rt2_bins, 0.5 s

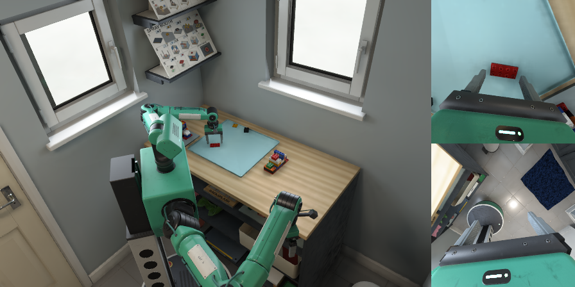R 447 -366 272, 0 0 -100, 0 -100 0, 110. L 351 614 32, -1 -1 -100, -98 22 1, 77. Base. Camera 123 -1094 1374, 11 78 -62, 98 -20 -8

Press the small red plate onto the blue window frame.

0 128 128 128 128 128 128 0 128 128 117 128 128 128 76 128 128 128
